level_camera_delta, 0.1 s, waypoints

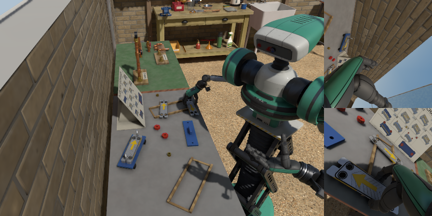R 185 1005 1447, -2 100 -1, -99 -2 -15, 51, tips 15 13 124, 23 79 125, 6 79 125, -10 40 62, -21 40 56. L 337 580 596, -45 -77 46, 84 -54 -8, 96, tips 15 12 123, 21 -106 124, 4 -106 125, -13 -107 122, -28 -104 102. Base. Camera 1028, -1 58 81, 100 2 0

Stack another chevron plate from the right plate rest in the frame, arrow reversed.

R500500500500500500485t501517498i499491499m500491498r500501496l500501497 L500500499499500499500 B500500500
